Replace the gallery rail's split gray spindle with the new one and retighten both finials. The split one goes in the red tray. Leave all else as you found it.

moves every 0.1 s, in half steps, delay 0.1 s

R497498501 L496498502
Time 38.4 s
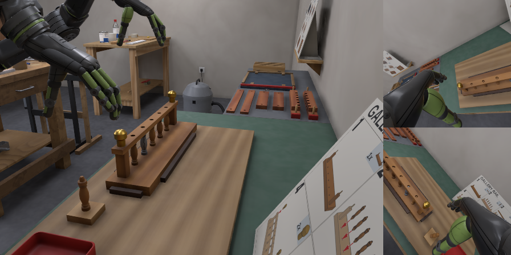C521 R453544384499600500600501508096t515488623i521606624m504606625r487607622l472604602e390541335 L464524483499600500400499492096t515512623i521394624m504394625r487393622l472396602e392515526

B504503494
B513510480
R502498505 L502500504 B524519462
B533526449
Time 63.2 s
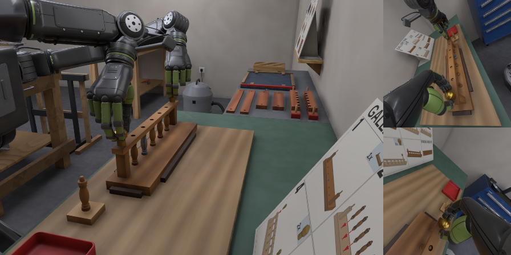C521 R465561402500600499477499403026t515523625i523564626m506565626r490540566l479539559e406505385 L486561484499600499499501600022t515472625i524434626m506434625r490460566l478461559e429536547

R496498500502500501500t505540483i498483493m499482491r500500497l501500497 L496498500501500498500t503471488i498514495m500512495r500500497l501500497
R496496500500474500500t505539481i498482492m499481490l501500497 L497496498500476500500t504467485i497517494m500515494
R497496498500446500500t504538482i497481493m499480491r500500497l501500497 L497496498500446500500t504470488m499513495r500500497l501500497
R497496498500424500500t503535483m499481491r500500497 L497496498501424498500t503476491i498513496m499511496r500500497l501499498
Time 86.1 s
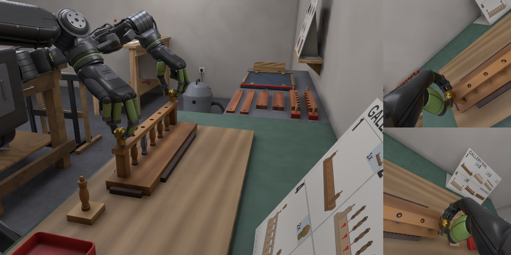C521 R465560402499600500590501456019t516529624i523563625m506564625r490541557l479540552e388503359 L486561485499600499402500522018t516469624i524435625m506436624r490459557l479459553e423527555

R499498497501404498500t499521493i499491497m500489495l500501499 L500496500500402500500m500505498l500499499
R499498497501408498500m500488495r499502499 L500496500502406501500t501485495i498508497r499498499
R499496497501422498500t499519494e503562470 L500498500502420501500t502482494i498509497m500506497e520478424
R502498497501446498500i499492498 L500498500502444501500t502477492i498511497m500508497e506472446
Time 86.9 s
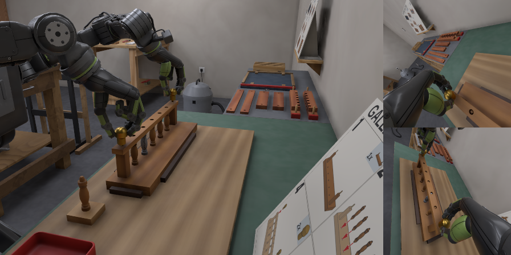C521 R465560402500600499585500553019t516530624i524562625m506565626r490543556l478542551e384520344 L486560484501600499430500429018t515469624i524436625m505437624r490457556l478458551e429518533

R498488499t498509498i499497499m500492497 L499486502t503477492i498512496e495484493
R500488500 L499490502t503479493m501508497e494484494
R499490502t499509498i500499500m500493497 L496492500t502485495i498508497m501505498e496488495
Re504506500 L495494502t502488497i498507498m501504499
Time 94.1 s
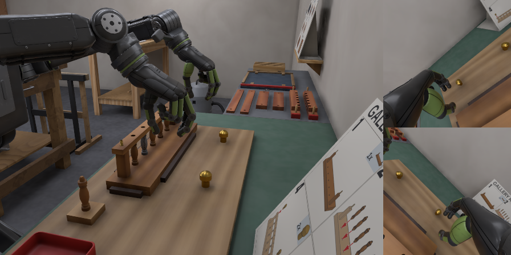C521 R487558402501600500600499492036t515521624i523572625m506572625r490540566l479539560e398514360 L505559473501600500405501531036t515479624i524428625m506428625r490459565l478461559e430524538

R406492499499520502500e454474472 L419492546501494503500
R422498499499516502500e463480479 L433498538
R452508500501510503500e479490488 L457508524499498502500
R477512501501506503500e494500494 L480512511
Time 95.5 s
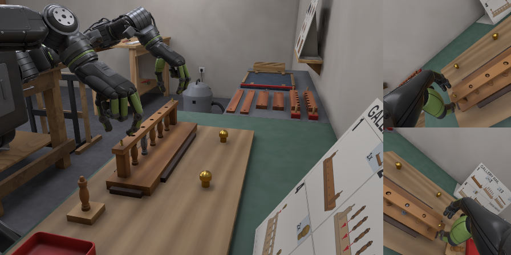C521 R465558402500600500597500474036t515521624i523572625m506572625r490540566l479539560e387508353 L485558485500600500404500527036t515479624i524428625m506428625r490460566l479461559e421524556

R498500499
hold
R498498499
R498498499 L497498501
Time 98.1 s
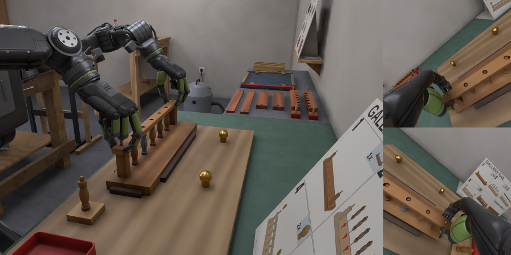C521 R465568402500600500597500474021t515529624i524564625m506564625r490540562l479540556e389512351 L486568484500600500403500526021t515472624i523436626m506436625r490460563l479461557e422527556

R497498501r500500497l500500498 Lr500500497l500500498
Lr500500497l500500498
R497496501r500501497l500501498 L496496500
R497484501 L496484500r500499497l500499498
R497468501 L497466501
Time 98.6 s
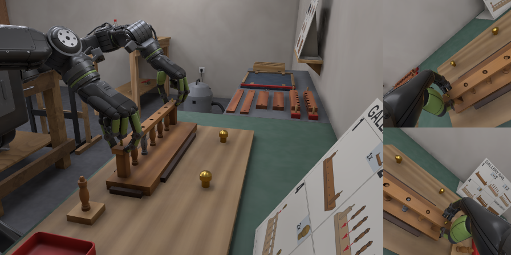C521 R465568402500600500597500474021t515529624i524564625m506564625r490540559l479540553e388512351 L486568484500600500403500526020t515472624i524436626m506436625r490460559l479460554e422527556

R497456501r499501498l500501498 L497454501e497478494
R500452500 L498452499m500511496r500499499l500499498e499478490
R519462495 L516462495e506484481
R541476489r500502499 L541476489e517492466
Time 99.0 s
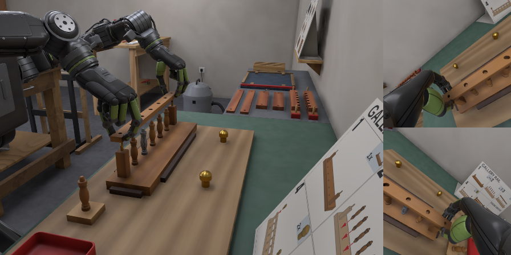C521 R465560402500600500597500474020t515528624i524564625m506564625r490541556l478541551e387509352 L486559484500600500403500526020t515472624i524437626m506437625r490459557l478459552e422524555

R568490481 L568490481r500499499e527498449
R585500477 L585500477e533504434
R590512475 L590512475e534512427
R583526476 L583526476
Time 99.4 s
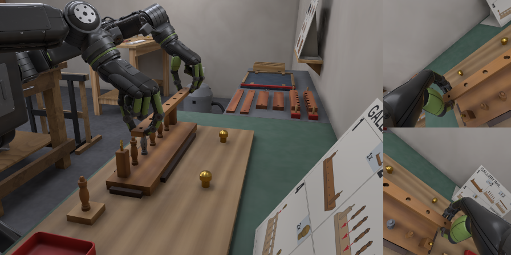C521 R479557398499600500597501474020t515528624i524564625m506564625r490543556l478541551e394511357 L500557480499600500404499526020t515472624i524437626m507437625r490458556l478459551e427523544

R561552482 L560552483
R535576490 L535576490
R515588497 L515588497
R503588499e513534498 L504590500e506540506
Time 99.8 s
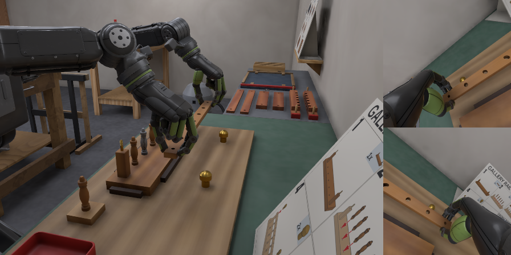C521 R493569394499600500597501474020t515528624i524564625m506564625r490543556l478541551e402518362 L514568476499600500404499526020t516472624i524437626m507437625r490458556l478459551e433529533

R497572501 L497572501
R497550501 L497550501
R497534501 L497534501
R498524499 L497524501
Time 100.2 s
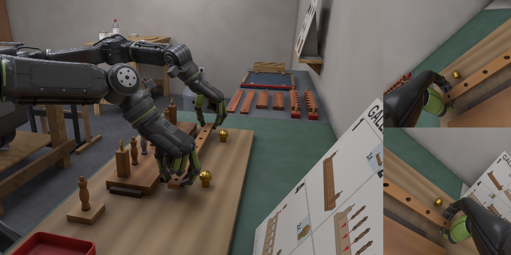C521 R494585394500600500597500474020t515528624i524564625m506564625r490543556l478541551e404524361 L515584476500600500403500526020t516472624i524437626m507437625r490458556l478459551e434536534

R498512499 L497512501
R497502501
hold
L497496501
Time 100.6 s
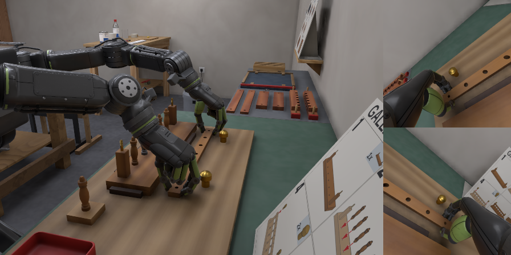C521 R494589394500600500597500474020t515528624i524564625m506564625r490543556l478541551e405526361 L515588476500600500403500526020t516472624i524437626m507437625r490458556l478459551e434538534

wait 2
Rt502513497i499494498m500494498 Lt500487497i499507498m499506498r500499500
Rt500501500i500499500m500499500 Lt500499500i500501500m500501500r500500499
Rt500498500i500502500m500502500 Lt500502500i500498500m500498500r500501500
Rt500496500i500504500m500504500 Lt500504500i500496500m500496500r500501500
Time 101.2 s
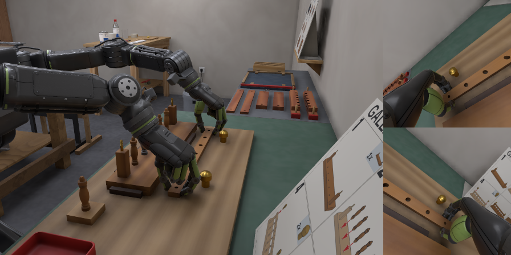C521 R494588394500600500597500474023t515527625i524564626m506565626r490543556l478541551e405526361 L515588476500600500403500526023t515474625i524436626m507436626r490458556l478459551e434538534

Rt500496500i500506500m500506500r500499502l500499501 Lt500505499i500492499m500493499r500501502l500501501
Rt500496500r500498504l500499503 Lt500504500r500501506l500501503
Rt500499500m500502500r500497505 Lt500501500i500496500r500501505
Rr500499506l501499506 Lt500499500m500499500l501501506
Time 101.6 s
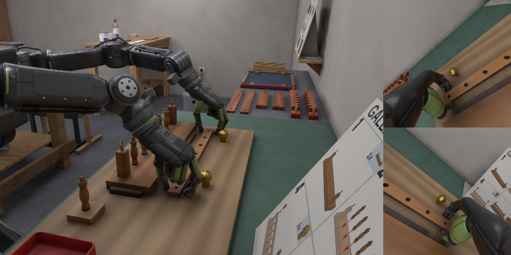C521 R494588394500600500597500474032t515523624i524570626m506570626r490542557l478541552e405526361 L515588476500600500403500526033t515478624i524430625m507430625r491459558l478459552e434538534

R497488501l500500504 L497490501t499500500i500499500m500498500r500500502l500500504
R497466501r500500504l500500503 L497474501t500501500r500500502l500500503
R492440507t500502500i500498500m500498500l500500502 L497460501t500501500l500500502
R483420522r500500502 L497458501r500500502
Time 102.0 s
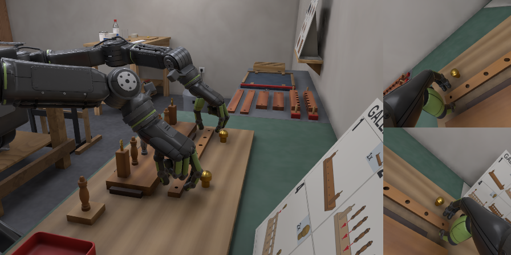C521 R494584394500600500597500474032t515523624i524571626m506570626r490541564l478540557e404524361 L515585476500600500403500526036t515479624i524428625m507428625r491460563l478460557e434537534

R472408541r500500502 L497466501r500500502
R464410555l501500501 Ll501500501
R458428566 Lr499500502
R451456578l501499501e496460528 L499498502l500501501
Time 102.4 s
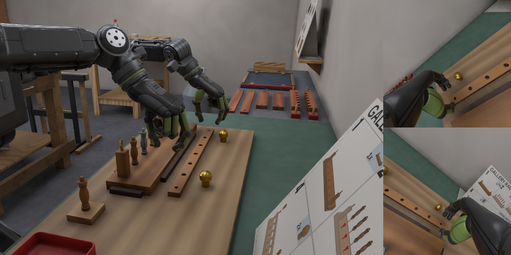C521 R488565404500600500597500474029t515525624i524569626m506568626r490540566l479540559e402515363 L514579476500600500403500526036t515479624i524428625m507427625r491460565l479460559e434535534

R445480588e500464532
R443496592
R447504580
R462506559 Ll501500500
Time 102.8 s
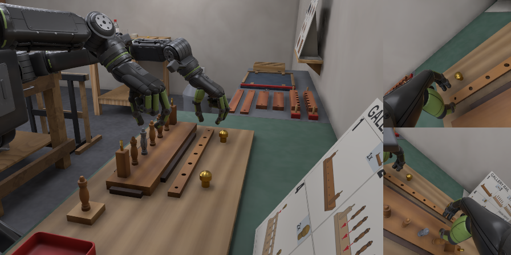C521 R476562423500600500597500474029t515525624i524569626m506568626r490540566l479539560e401508370 L515579476500600500403500526036t515479624i524428625m507427625r490460566l478461560e434535534

R476504535
R489500515
R496498502
hold
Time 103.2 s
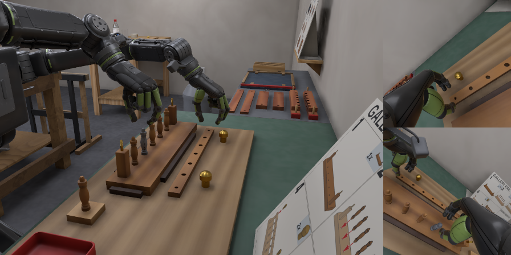C521 R472563430500600500597500474029t515525624i524569626m506568626r490540566l479539560e402506374 L515580476500600500403500526036t515479624i524428625m507427625r490460566l479461560e434535534

hold
R497516498t500501500i500498500m500499500
R498532496
R498538496
R497532498
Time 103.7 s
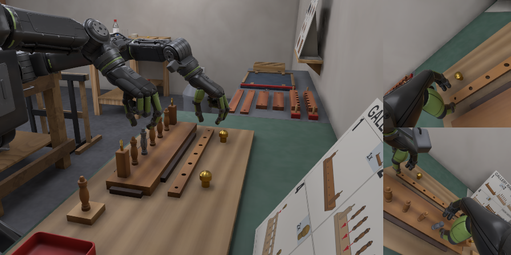C521 R472566429500600500597500474027t515526624i524567626m506568626r490540566l479539560e403507373 L515580476500600500403500526036t515479624i524428625m507427625r490460566l479461560e434535534

R498518499
R498504499
hold
Rt500505500i500494500m500494500
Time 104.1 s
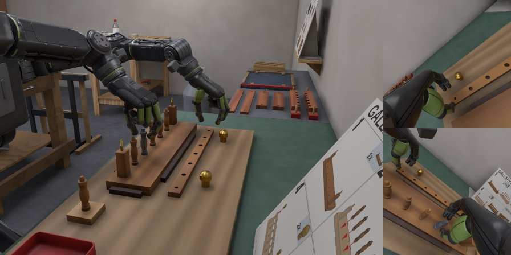C521 R472571429500600500597500474026t515526624i524567626m506568626r490540566l479539560e404509373 L515580476500600500403500526036t515479624i524428625m507427625r490460566l479461560e434535534

hold
Rt500505500i500494500m500494500
Rt500505500i500493500m500494500
Rt500504500i500494500m500494500
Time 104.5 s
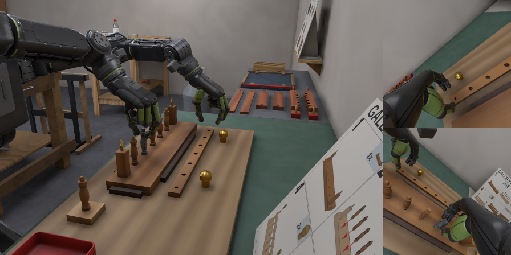C521 R472571429500600500597500474015t515531624i524561626m506561626r490540566l479539560e404509373 L515580476500600500403500526036t515479624i524428625m507427625r490460566l479461560e434535534

Rt500505500i499493500m500494500
Rt500501499i499497499m500499499
Rt500506498i499496498m500498498r500500499l500500499
Rt501509497i499496498m500497498r500500497l500500497
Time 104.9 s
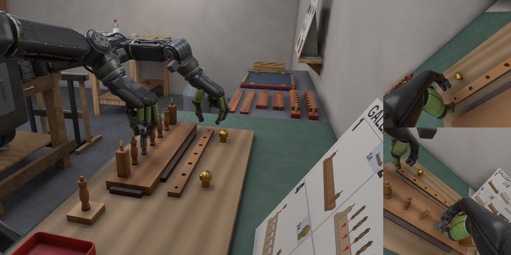C521 R472571429500600500597500474010t515532625i524556626m506557626r490540566l479539560e404509373 L515580476500600500403500526036t515479624i524428625m507427625r490460566l479461560e434535534

hold
Rt501506498i499498499m500498499r500500497l501500497
Rt501505499i499497499r500500497l501501498
Rr500500497l500501498
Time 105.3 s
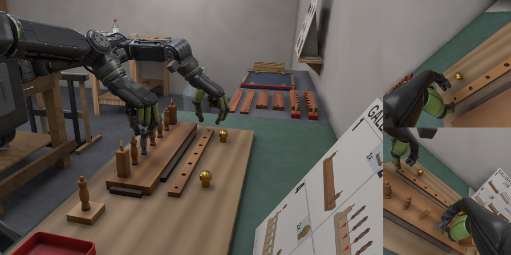C521 R472571429500600500597500474009t515533624i524557626m507558625r490540563l479539556e404509373 L515580476500600500403500526036t515479624i524428625m507427625r490460566l479461560e434535534

R497494501
R497478501
R498456499t501506498r500501498l500501499
R498428499
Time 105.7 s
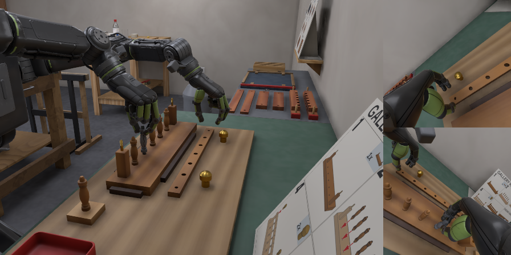C521 R472568429500600500597500474009t515533624i524556626m507558625r490540561l479540555e404509373 L515580476500600500403500526036t515479624i524428625m507427625r490460566l479461560e434535534

R496408495
R490404481504502500500m500497499e472468493
R486414460510508499500
R479444428515514497500
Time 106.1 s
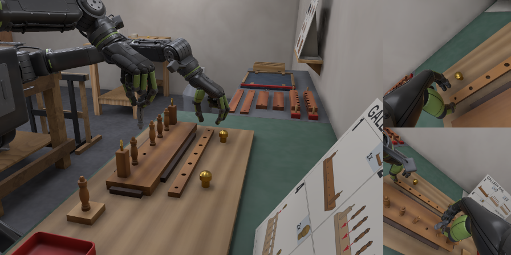C521 R471549426500600502596500473009t515533624i524557626m507558625r490541559l478541554e399502372 L515580476500600500403500526036t515479624i524428625m507427625r490460566l479461560e434535534

R473476402520516497500
R471496389523518497500
R469506388524520498500t501506499i499496499m499497499l500500499
R468508390524520498500r499501499e431540419
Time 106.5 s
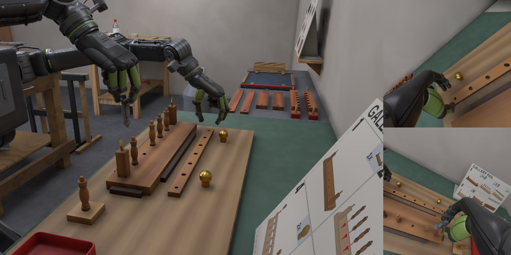C521 R466545406504598517592503461009t515533624i524557626m507558625r490541559l478541554e388505356 L515580476500600500403500526036t515479624i524428625m507427625r490460566l479461560e434535534

R469508393523520497500t501507499e428542429
R469508393523520497500t501507498e430546437
R469510393524520498500
R469510393523520499500i499495498r500500499
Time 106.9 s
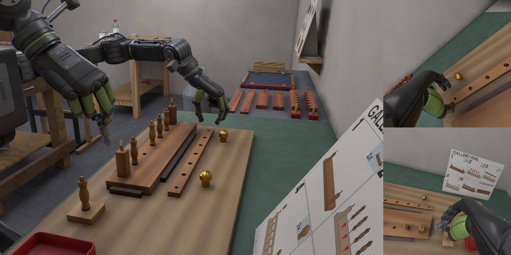C521 R459547382510593534585510448008t515534624i524557626m506557625r490542558l478541553e371515339 L515579476500600500403500526036t515479624i524428625m507427625r490460566l479461560e434535534

R469510393522520498500
R469510393523520497500
R468510394523520497500t500505499i500497499m500498499
R468508394523520497500r500500501
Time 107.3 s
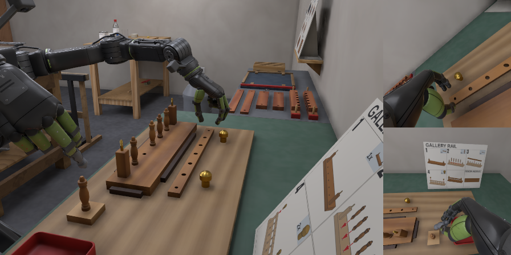C521 R453550358519585549576519438008t515533624i524556626m506557625r490542558l478541553e357528330 L515579476500600500403500526036t515479624i524428625m507427625r490460566l479461560e434535534

R469510397523520497500l501500501
R470520400525520496500
R472532408525522496500
R479556435523520497500
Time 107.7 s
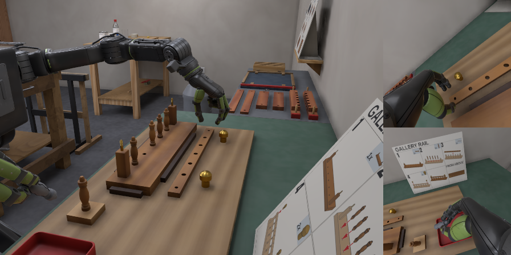C521 R447553336529574560567529432009t514533624i524556626m506558625r490542559l479541554e345538327 L515579476500600500403500526036t515479624i524428625m507427625r490460566l479461560e434535534

R488570468520518497500
R494566490514514499500
R497548501508508498500
R498526503
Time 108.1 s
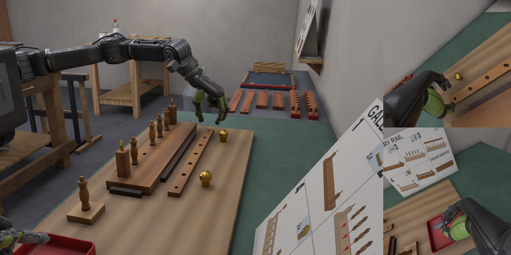C521 R445567329538565566559538429009t514533624i524556626m506558625r490542559l479541554e338544326 L515579476500600500403500526036t515479624i524428625m507427625r490460566l479461560e434535534

hold
hold
Rt501506498i499497499m500497499
hold
hold
